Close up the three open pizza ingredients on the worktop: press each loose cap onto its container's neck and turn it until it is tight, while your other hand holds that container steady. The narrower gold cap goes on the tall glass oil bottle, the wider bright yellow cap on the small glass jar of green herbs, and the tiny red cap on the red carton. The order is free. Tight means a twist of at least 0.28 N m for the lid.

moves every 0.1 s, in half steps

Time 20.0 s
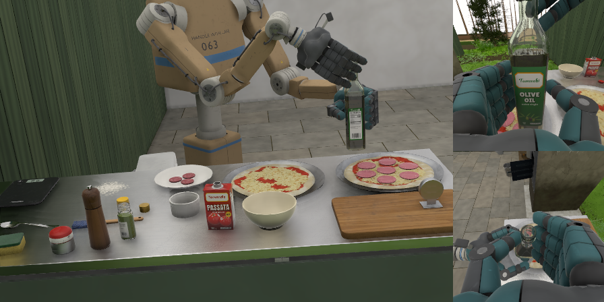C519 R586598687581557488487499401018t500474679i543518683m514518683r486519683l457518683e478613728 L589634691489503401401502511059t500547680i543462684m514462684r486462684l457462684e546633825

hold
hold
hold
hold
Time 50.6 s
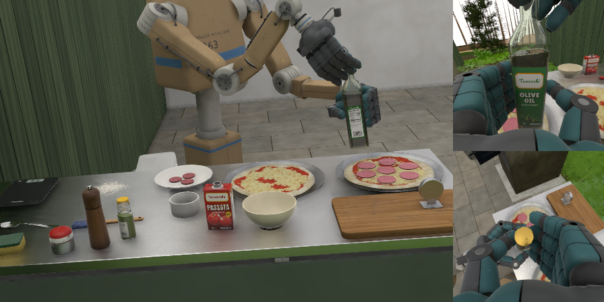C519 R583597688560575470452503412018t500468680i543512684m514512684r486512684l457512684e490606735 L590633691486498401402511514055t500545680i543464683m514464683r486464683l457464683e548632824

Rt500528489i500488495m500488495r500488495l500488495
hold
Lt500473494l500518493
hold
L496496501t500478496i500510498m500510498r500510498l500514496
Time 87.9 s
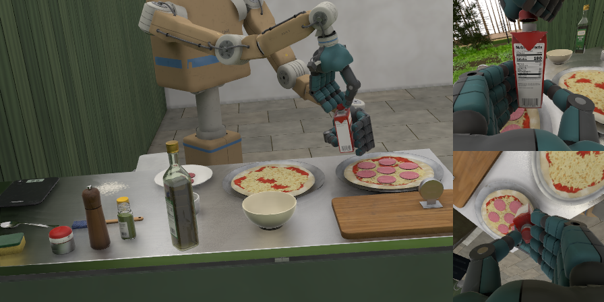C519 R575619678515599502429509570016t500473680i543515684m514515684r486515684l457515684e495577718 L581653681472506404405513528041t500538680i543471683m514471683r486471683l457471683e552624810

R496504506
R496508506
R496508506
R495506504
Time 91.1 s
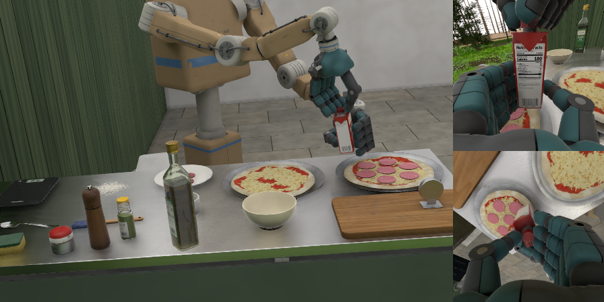C519 R575622678515599502429509570022t500473680i543521684m514521684r486521684l457521684e495578719 L581653681472506404405513528041t500538680i543471683m514471683r486471683l457471683e552624810

hold
Rt500504500i500495500m500495500r500495500l500495500
R495498504
R495500504t500501501i500495500m500495500r500499500l500495500
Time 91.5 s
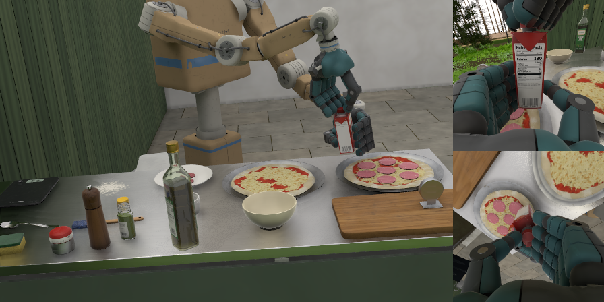C519 R575622678515599503429509570018t500474680i543518684m514518684r486518684l457518684e495578719 L581654682473506404405513528041t500538680i543471683m514471683r486471683l457471683e552624810

Rt500499500i500494500m500500499r500501500l500494500
R493498505
Ri500494500l500494500
Rm500501500
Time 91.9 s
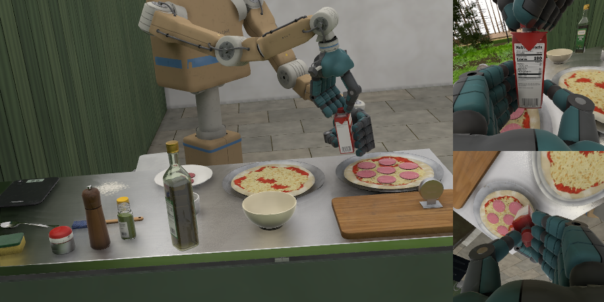C519 R575623678515599502429509570019t500472681i543517684m514517684r486517684l457517684e495579719 L581654681473506404405513528041t500538680i543471683m514471683r486471683l457471683e552623810

Ri500494500l500494500
hold
Ri500493499l500493499
Rm500502499
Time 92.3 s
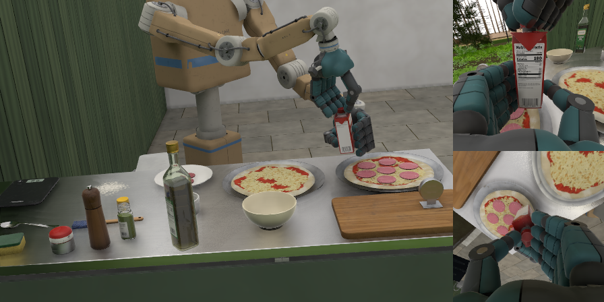C519 R575623678515599503429509570019t500472681i543516684m514516684r486516684l457516684e495578719 L581654681473506404405513528041t500538680i543471683m514471683r486471683l457471683e552623810

hold
hold
R495498504502514499500
R495498504504538500500i500498499m500499499r500500499l500498499
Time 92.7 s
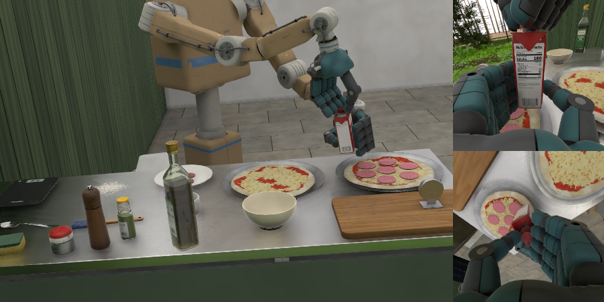C519 R575623678515599502435508575019t500471681i543516684m514516684r486516684l457516684e495579719 L581654681473506404405512528041t500538680i543471683m514471683r486471683l457471683e552623810

R496498506509566501500t500511497i500494498m500494498r500494498l500494498
R496498506513592501500t500522492i500490496m500490496r500490496l500490496
R498498505516604503500t500528488i500487495m500487495r500487495l500487495
R498498505516608503500
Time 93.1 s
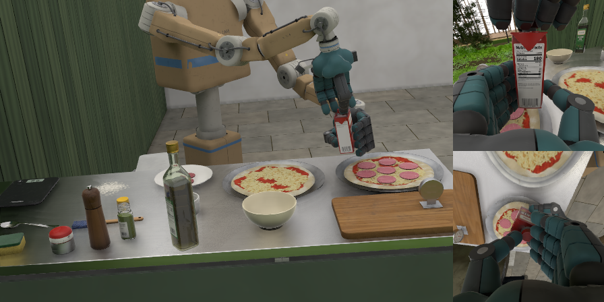C519 R575623678515599502498498600014t500474679i543514684m514515684r486515684l457514683e495578719 L581654681472506404405513528041t500538680i543471683m514471683r486471683l457471683e552623810

R498498505516610503500m500487495r500487495
R498498505518610502500
R497498503518610502500
R496498501516610503500
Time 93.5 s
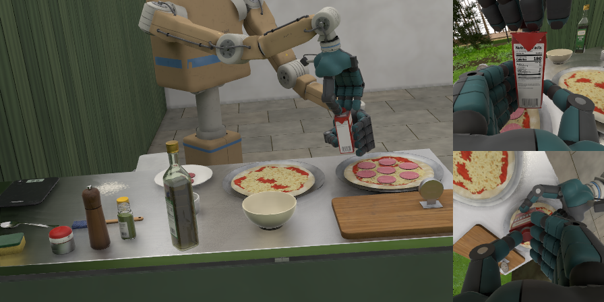C519 R576623678514599502573488568014t500474679i543514684m514514684r486514684l457514683e496577719 L581654682472506404405512528041t500538680i543471683m514471683r486471683l457471683e552623810

R497498503515608501500
R495498504515608501500
R494498502516608503500
R496498501516608503500
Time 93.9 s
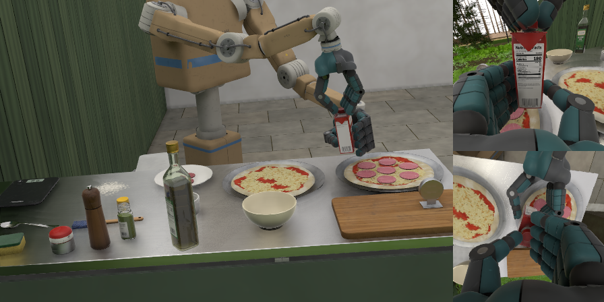C519 R576623678514599502599486502014t500474679i543514683m514514684r486514684l457514683e496576719 L581654682472506404405512528041t500538680i543471683m514471683r486471683l457471683e552623810

R496498501515610501500
R494498502515610501500
R493498503517610500500
R493498503517608500500
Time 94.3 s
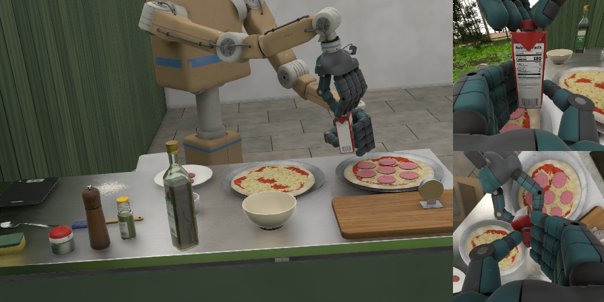C519 R576623678515599502559493420014t500474679i543514683m514514683r486514683l457514683e496576719 L581654681472506404405512528041t500538680i543471683m514471683r486471683l457471683e552623810

R493500503515604501500
R493500503513598501500
R493498503509568501500
R495498504504530500500
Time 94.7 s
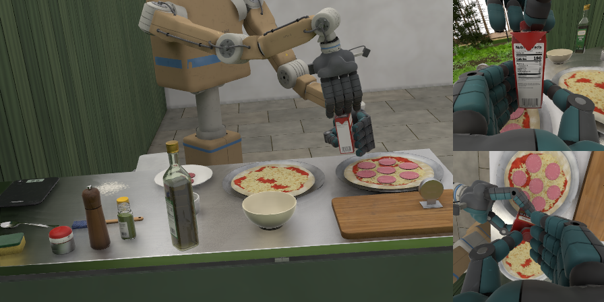C519 R576623677515599502506501400014t500474679i543514683m514514683r486514684l457514683e496577719 L581654681473506404405512528041t500538680i543471683m514471683r486471683l457471683e552623810

R495498504
hold
hold
R493498505500506500500
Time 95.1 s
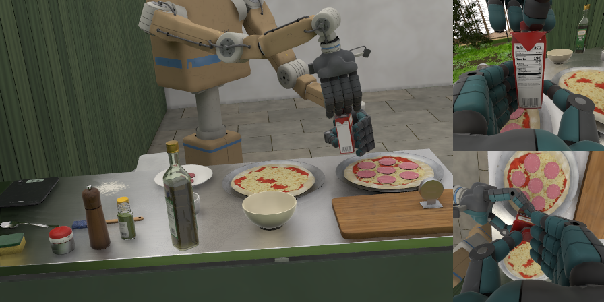C519 R576623677515599502502502400014t500474679i543514683m514514683r486514683l457514683e496576719 L581654681473506404405512528041t500538680i543471683m514471683r486471683l457471683e552623810

R493498505502520499500
R493500505504528499500
R493500505504530500500
R495498504504530500500 Lt500490498r500507498
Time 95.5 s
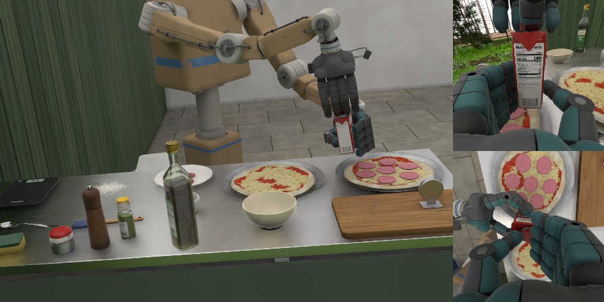C519 R576623677515599502481505402014t500474679i543514683m514514683r486514684l457514683e496577719 L581654681473506404405512528041t500538680i543471683m514471683r486471683l457471683e552623810

R495498504504528500500
R493500505504528500500
R493500505504526499500
R493498505502526499500
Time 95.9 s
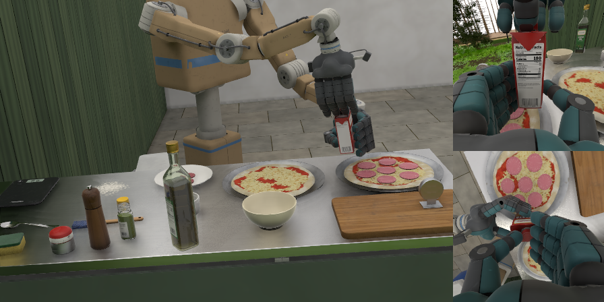C519 R576623677515599503460508409014t500474679i543514683m514514683r486514684l457514683e496577719 L581654681472506404405512528041t500538680i543471683m514471683r486471683l457471683e552623810

R493498505503526501500 L493490505
R495500504504526500500
R495500504504528500500
R493500505504528500500
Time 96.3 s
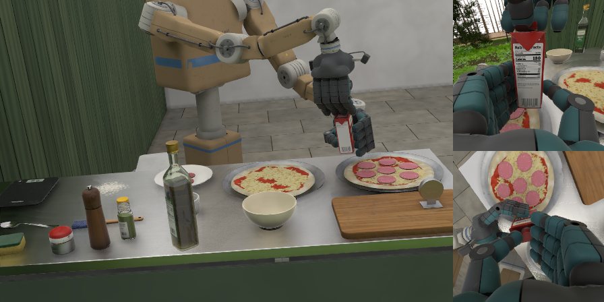C519 R576623677515599503443511419014t500474679i543514683m514514683r486514684l457514683e496577719 L581654681472507404405512529041t500538680i543471683m514471683r486471683l457471683e553623810

R493498505502528499500
R493500505502524499500
R493500505502516499500
R495500504502510499500
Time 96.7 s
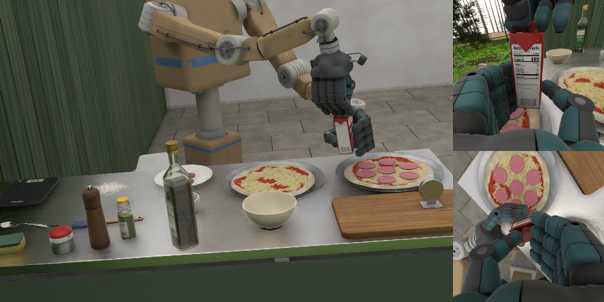C519 R575623677515599502432512428014t500474679i543514683m514514683r486514684l457514683e495578719 L581654681472507404405512529041t500537679i543470684m514470684r486470684l457470684e553623810

R494500502503510501500
R494500502503510501500
R493498505500510500500
R493498505500510500500
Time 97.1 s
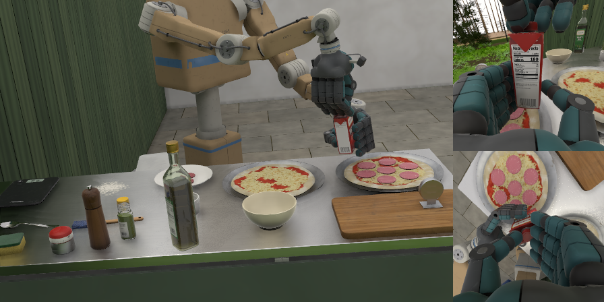C519 R575624677515599502427512433014t500474679i543514683m514514683r486514684l457514683e496577719 L581654681472507404405512529041t500537679i543470684m514470684r486470684l457470684e553623810

R493500505500510500500
R495500504502510499500
R495500504502512499500
R493496505500500500500 L495494504500500500500
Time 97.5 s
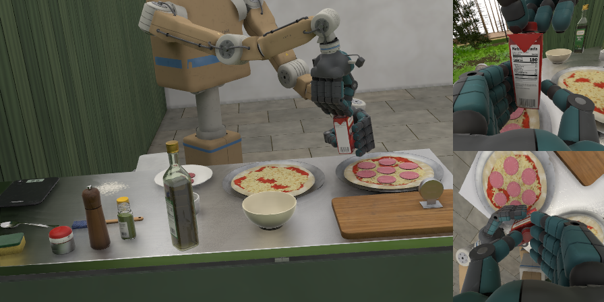C519 R576624677515599503423513438014t500474679i543514683m514514683r486514684l457514683e496577719 L581654681471507404405512529041t500537679i543470684m514470684r486470684l457470684e553623810

hold
hold
hold
hold
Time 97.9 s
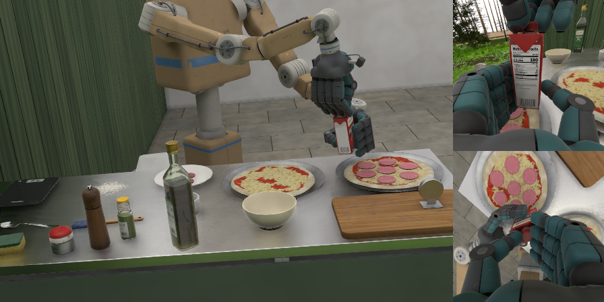C519 R575624678515599503425513435014t500474679i543514683m514514683r486514684l457514683e496577719 L581654681471507405405511530041t500537679i543470684m514470684r486470684l457470684e553623810

L496492506t500492499r500506498l500505499
Lt500497499i500502499m500502499r500503499l500502499
L496492506t500501500i500499500m500499500r500499500l500499500
Lt500501500
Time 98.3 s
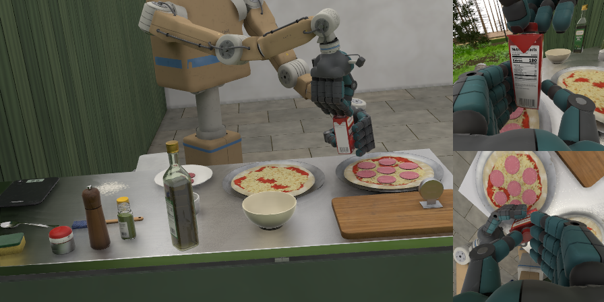C519 R575624678515599503425513436014t500474679i543514683m514514683r486514683l457514683e496577719 L581654682471507405405512530044t500539680i543469684m514469684r486469684l457469684e553623810

L496494506t500501500i500498500m500498500r500498500l500498500
Lt500502500i500498500m500498500r500498500l500498500
Lt500504500i500495500m500495500r500495500l500495500
Rt500525490r500487494 Lt500511501i500487500m500487500r500488500l500488500
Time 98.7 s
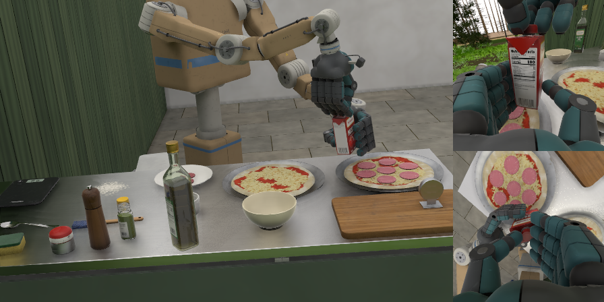C519 R575624678515599503424513436013t500475679i543514683m514514683r486514683l457514683e496578719 L581654682471507404405512529051t500542680i543465684m514465684r486465684l457465684e553623810

L496494508t500519501i500483500m500483500r500484500l500484500
L499494513t500519500m500487500
R492496501t500513495i500494499m500494499r500494499l500494499 L501494525t500509500i500493500
R490498497t500490507i500505504m500505504r500505504l500505504 L504494535t500500499
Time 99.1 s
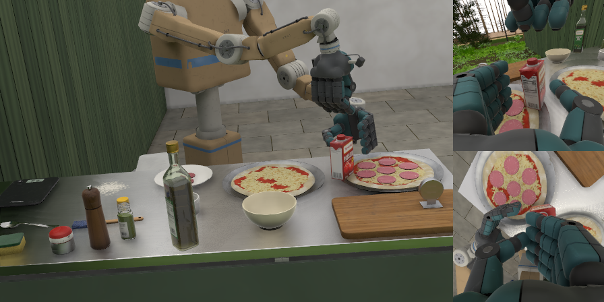C519 R575624677515599503424513436000t500490674i543505681m514505681r486505681l457505681e496577719 L582653685472507404405512529081t500557680i543451684m514451684r486451684l457451684e552625813

R492498496t500492506i500502503m500502503r500502503l500502503 L504494533t500496500
Rt500495505 L500494517
Rt500499503
R493496503t500502501
